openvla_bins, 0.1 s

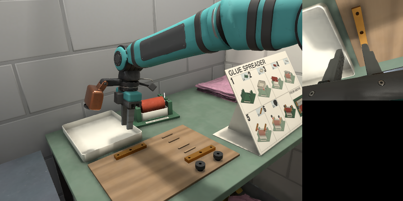R -84 81 772, -6 97 24, 51 24 -83, 34. Base. Camera 1256, -8 -93 -36

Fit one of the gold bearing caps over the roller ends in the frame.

127 136 126 130 127 127 79 128 128 128
